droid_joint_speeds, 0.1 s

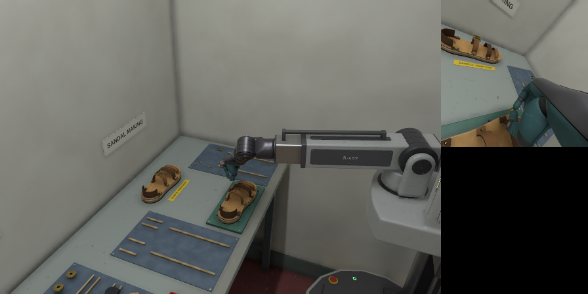R joints -15 87 68 -34 -69 67, 669 74 914, 1 0 -100, 71 -71 1, 0, tips 18 38 104, 19 55 104, 7 33 73, -8 29 67, -17 31 59. Torso joints 646. Base. Camera 229 1167 1758, 34 -79 -51, -92 -40 0

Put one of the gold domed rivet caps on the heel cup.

[-0.48, -0.08, -0.100, -0.11, -0.21, 0.47, 1.00, 0.000, 0.000, 0.000, 0.000, 0.000, 0.000, 0.000, 0.000, 0.000, 0.000, 0.000, 0.000, 0.000, 0.000, 0.000, 0.000, 0.000, 0.000, 0.00]
